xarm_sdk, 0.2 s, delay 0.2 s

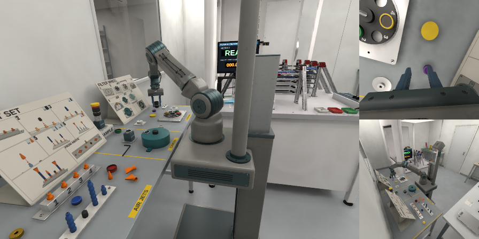R 484 -432 56, -2 4 -100, 92 39 0, 37. Base. Camera -36 757 420, 26 -90 -35, -96 -26 -5
arm.set_servo_cartesian([483.6, -431.7, 56.3, -180.0, -2.3, 113.1])
arm.set_gripper_position(287)
base.move(0.0, 0.0, 0.0)

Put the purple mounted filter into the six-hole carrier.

arm.set_servo_cartesian([513.8, -439.6, 43.3, -179.5, 0.0, 115.1])
